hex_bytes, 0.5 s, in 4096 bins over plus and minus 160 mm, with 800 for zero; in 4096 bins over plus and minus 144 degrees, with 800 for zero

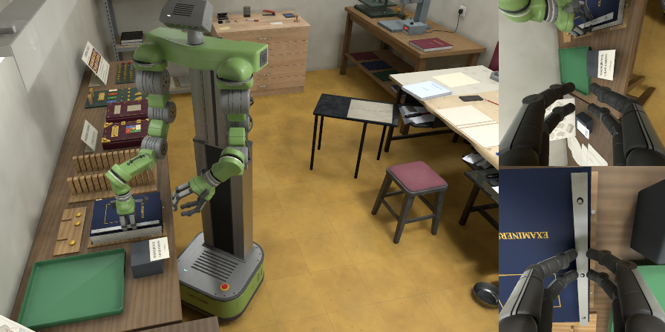R -500 1150 1191, -1 100 0, 21 0 -98, 11, tips 19 -13 145, 18 14 146, -18 14 146, -18 -13 146. L -252 930 1050, -73 67 -13, 66 75 12, 20, tips 18 18 147, 18 -18 146, -18 -18 146, -18 18 147. Base. Camera 1208, -1 58 81, 100 1 0

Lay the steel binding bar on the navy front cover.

7FF804820800800800FFF8076888DF800A1396D800A069608005F196C800800800800800800D81800800800800800800800800800800800800800800800
